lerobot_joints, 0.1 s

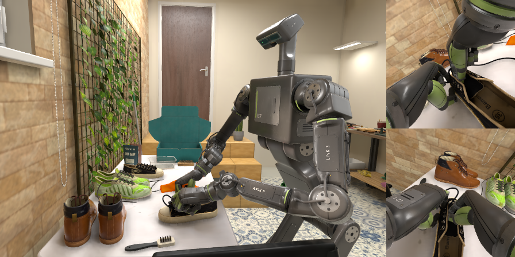R joints 23 27 -65 112 -8 -70 94, 424 -21 60, 18 37 -91, 96 -25 9, 0, tips 13 40 126, 17 51 125, 6 45 64, -10 42 57, -22 41 52. L joints 16 28 -58 105 -12 -38 60, 438 4 44, 30 -32 -90, -86 31 -40, 8, tips 17 -31 106, 18 -64 107, 6 -43 74, -10 -40 66, -22 -39 60. Torso joints 452. Base. Camera 643 811 467, -29 -95 -13, -96 29 2
{"right_j1.pos": 23.2, "right_j2.pos": 27.1, "right_j3.pos": -65.1, "right_j4.pos": 112.2, "right_j5.pos": -8.3, "right_j6.pos": -70.4, "right_j7.pos": 94.1, "right_grip.pos": 0, "right_thumb_x.pos": 13.5, "right_thumb_y.pos": 40.0, "right_thumb_z.pos": 125.8, "right_index_x.pos": 17.0, "right_index_y.pos": 51.0, "right_index_z.pos": 125.4, "right_middle_x.pos": 6.3, "right_middle_y.pos": 44.7, "right_middle_z.pos": 63.9, "right_ring_x.pos": -10.4, "right_ring_y.pos": 42.5, "right_ring_z.pos": 56.7, "right_little_x.pos": -21.7, "right_little_y.pos": 41.2, "right_little_z.pos": 51.8, "left_j1.pos": 16.0, "left_j2.pos": 28.3, "left_j3.pos": -58.0, "left_j4.pos": 105.0, "left_j5.pos": -12.4, "left_j6.pos": -37.8, "left_j7.pos": 60.2, "left_grip.pos": 8, "left_thumb_x.pos": 17.3, "left_thumb_y.pos": -30.7, "left_thumb_z.pos": 106.4, "left_index_x.pos": 17.7, "left_index_y.pos": -63.9, "left_index_z.pos": 107.2, "left_middle_x.pos": 6.5, "left_middle_y.pos": -43.3, "left_middle_z.pos": 73.6, "left_ring_x.pos": -9.9, "left_ring_y.pos": -39.8, "left_ring_z.pos": 65.8, "left_little_x.pos": -21.6, "left_little_y.pos": -39.2, "left_little_z.pos": 59.6, "t1.pos": 451.9, "forward.pos": 0.0, "left.pos": 0.0, "turn_left.pos": 0.0}

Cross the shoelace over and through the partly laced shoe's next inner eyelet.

{"right_j1.pos": 23.3, "right_j2.pos": 27.6, "right_j3.pos": -64.8, "right_j4.pos": 113.6, "right_j5.pos": -7.8, "right_j6.pos": -71.4, "right_j7.pos": 93.7, "right_grip.pos": 0, "right_thumb_x.pos": 15.9, "right_thumb_y.pos": 57.0, "right_thumb_z.pos": 120.3, "right_index_x.pos": 18.9, "right_index_y.pos": 37.5, "right_index_z.pos": 119.9, "right_middle_x.pos": 6.3, "right_middle_y.pos": 44.6, "right_middle_z.pos": 62.9, "right_ring_x.pos": -10.6, "right_ring_y.pos": 42.6, "right_ring_z.pos": 56.6, "right_little_x.pos": -21.5, "right_little_y.pos": 41.7, "right_little_z.pos": 51.3, "left_j1.pos": 16.1, "left_j2.pos": 28.3, "left_j3.pos": -58.0, "left_j4.pos": 104.9, "left_j5.pos": -12.3, "left_j6.pos": -37.9, "left_j7.pos": 60.1, "left_grip.pos": 9, "left_thumb_x.pos": 17.4, "left_thumb_y.pos": -30.9, "left_thumb_z.pos": 106.8, "left_index_x.pos": 17.3, "left_index_y.pos": -65.8, "left_index_z.pos": 108.0, "left_middle_x.pos": 6.4, "left_middle_y.pos": -43.5, "left_middle_z.pos": 74.2, "left_ring_x.pos": -10.0, "left_ring_y.pos": -40.3, "left_ring_z.pos": 65.8, "left_little_x.pos": -21.2, "left_little_y.pos": -39.0, "left_little_z.pos": 58.8, "t1.pos": 451.9, "forward.pos": -0.2, "left.pos": -0.1, "turn_left.pos": 0.0}
